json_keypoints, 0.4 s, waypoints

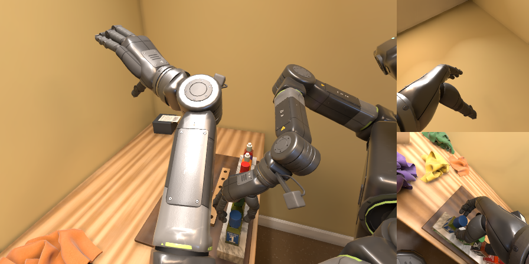R 339 215 137, 0 0 -100, 88 48 0, 41, tips 14 19 124, 24 75 125, 6 75 126, -10 41 64, -22 39 58. L 604 275 487, 94 0 -34, -34 0 -94, 96, tips 15 12 123, 21 -106 124, 4 -106 125, -13 -107 122, -28 -104 102. Camera 199 528 574, 55 -68 -49, -78 -62 -2
{"right": {"points": [339.0, 214.8, 257.1, 312.0, 200.2, 137.1, 365.8, 229.9, 137.1], "thumb": [14.3, 18.7, 124.2], "index": [24.0, 75.0, 125.2], "middle": [6.5, 75.3, 125.9], "ring": [-9.8, 41.0, 64.1], "little": [-21.6, 39.5, 57.5]}, "left": {"points": [491.0, 274.6, 528.3, 584.1, 274.8, 432.8, 623.6, 274.8, 541.9], "thumb": [15.1, 12.0, 123.1], "index": [21.1, -105.7, 124.2], "middle": [4.0, -106.2, 125.3], "ring": [-12.5, -106.9, 121.5], "little": [-28.1, -104.4, 102.2]}}

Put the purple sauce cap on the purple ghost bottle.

{"right": {"points": [339.0, 214.7, 261.0, 312.2, 200.3, 141.0, 365.7, 229.8, 141.1], "thumb": [14.8, 18.7, 124.3], "index": [24.2, 75.8, 125.2], "middle": [6.5, 74.6, 125.8], "ring": [-9.8, 40.8, 65.9], "little": [-21.0, 38.8, 59.2]}, "left": {"points": [491.0, 274.7, 528.3, 584.1, 274.9, 432.9, 623.6, 274.8, 541.9]}}
